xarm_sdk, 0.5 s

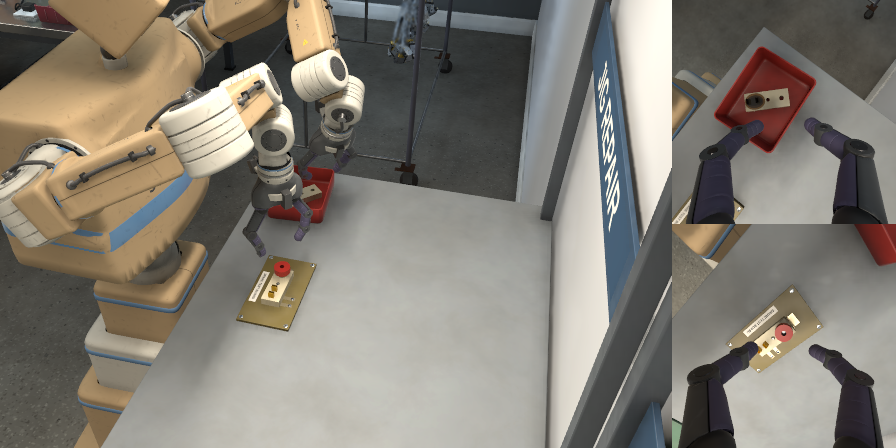R 306 -46 921, 0 0 -100, 70 71 0, 59, tips 0 -39 146, 0 37 146. L 329 188 920, -26 34 -91, 80 61 0, 47, tips 0 32 146, 0 -32 147. Base. Camera 597 -891 1699, -17 75 -64, 98 22 0
right.set_servo_cartesian([306.3, -46.0, 921.2, -180.0, -0.2, 135.3])
right.set_gripper_position(399)
right.move_thumb(0.0, -38.5, 145.8)
right.move_index(0.0, 37.3, 146.1)
left.set_servo_cartesian([329.1, 188.3, 920.3, -180.0, -25.1, 127.2])
left.set_gripper_position(320)
left.move_thumb(0.0, 32.2, 146.1)
left.move_index(0.0, -31.9, 146.6)
base.move(0.0, 0.0, 0.0)

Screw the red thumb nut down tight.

right.set_servo_cartesian([306.4, -45.8, 958.3, -179.8, -0.3, 135.3])
right.set_gripper_position(401)
right.move_thumb(0.0, -38.7, 145.8)
right.move_index(0.0, 37.6, 146.1)
left.set_servo_cartesian([329.4, 188.2, 920.1, -180.0, -25.2, 127.3])
left.move_thumb(0.0, 32.2, 146.2)
left.move_index(0.0, -31.8, 146.2)
base.move(0.0, 0.1, 0.0)
